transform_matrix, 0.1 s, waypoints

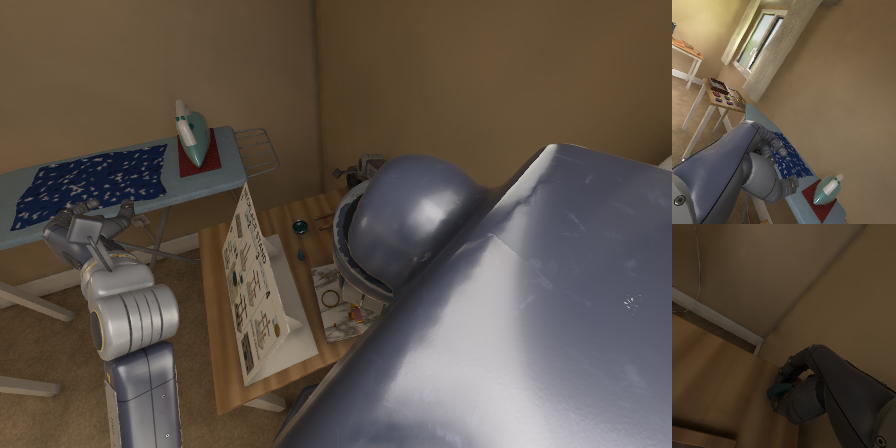R 379 -740 766, -1 0 -100, 69 -72 -1, 16, tips 15 29 124, 24 59 125, 6 59 125, -10 40 62, -21 40 56. L 531 -127 1173, 62 -75 -23, -78 -61 -15, 19, tips 15 -23 125, 15 -71 126, 6 -43 75, -10 -41 66, -22 -39 59. Base. Head -60 52. Camera 70 -68 1486, 31 -53 -79, -87 -50 0
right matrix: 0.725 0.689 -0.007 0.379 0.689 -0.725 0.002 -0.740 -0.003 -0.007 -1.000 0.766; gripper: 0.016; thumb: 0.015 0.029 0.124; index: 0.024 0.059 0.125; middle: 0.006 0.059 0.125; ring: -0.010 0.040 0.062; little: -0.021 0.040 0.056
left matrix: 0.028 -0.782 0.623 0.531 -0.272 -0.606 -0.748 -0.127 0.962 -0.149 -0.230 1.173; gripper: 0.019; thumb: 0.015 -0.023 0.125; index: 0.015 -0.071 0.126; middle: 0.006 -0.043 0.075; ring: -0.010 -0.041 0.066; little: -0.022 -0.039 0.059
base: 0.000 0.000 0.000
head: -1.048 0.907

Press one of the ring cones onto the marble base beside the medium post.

right matrix: 0.725 0.689 -0.007 0.379 0.689 -0.725 0.003 -0.740 -0.003 -0.007 -1.000 0.765; gripper: 0.001; thumb: 0.016 0.041 0.121; index: 0.023 0.055 0.123; middle: 0.006 0.053 0.123; ring: -0.010 0.040 0.059; little: -0.021 0.040 0.054
left matrix: 0.032 -0.781 0.623 0.531 -0.272 -0.607 -0.747 -0.126 0.962 -0.145 -0.232 1.173; gripper: 0.020; thumb: 0.015 -0.023 0.124; middle: 0.006 -0.043 0.074; ring: -0.010 -0.041 0.065; little: -0.021 -0.039 0.059
head: -1.044 0.906
